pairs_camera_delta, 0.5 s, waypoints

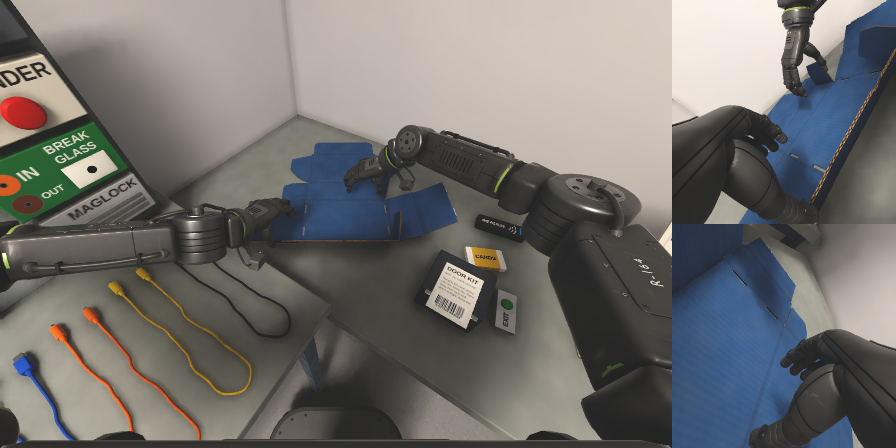R 76 -91 701, 3 45 89, -98 -14 10, 66, tips 13 0 104, 18 79 105, 3 79 105, -11 79 102, -23 80 90. L -119 11 569, 15 39 91, -46 84 -28, 66, tips 13 0 105, 18 -79 105, 3 -78 105, -10 -79 102, -24 -80 90. Base. Head 0 50. Camera 545, 0 -64 -77

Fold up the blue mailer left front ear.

R: position x=-5 y=+19 z=+26 rotation rx=+1.2 ry=+0.0 rz=-0.2 thumb thumb_x=+0 thumb_y=+0 thumb_z=+0 index index_x=+0 index_y=+0 index_z=+0 middle middle_x=+0 middle_y=+0 middle_z=+0 ring ring_x=+0 ring_y=+0 ring_z=+0 little little_x=+0 little_y=+0 little_z=+0 | L: position x=-10 y=+17 z=+28 rotation rx=+1.0 ry=-2.3 rz=-3.7 grip=+1 thumb thumb_x=+0 thumb_y=+0 thumb_z=+0 index index_x=+0 index_y=+0 index_z=+0 middle middle_x=+0 middle_y=+0 middle_z=+0 ring ring_x=+0 ring_y=+0 ring_z=+0 little little_x=+0 little_y=+0 little_z=+0 | base forward=+0 left=+0 turn_left=+0.0
